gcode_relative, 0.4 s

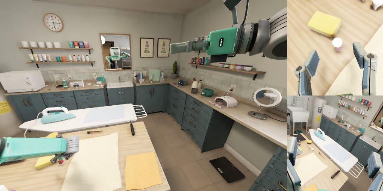R 424 -254 1537, 82 57 -9, 58 -81 8, 116. L 695 290 961, 50 52 -69, 72 -69 0, 65. Base. Head -20 22. Camera 130 -34 1522, 87 -31 -38, -34 -94 0

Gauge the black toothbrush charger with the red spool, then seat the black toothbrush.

T1 G91 G1 X0.4 Y-0.1 Z-0.1
T2 G91 G1 X22.7 Y17.0 Z-38.9 A0.0 B0.2 C3.2 S58.0
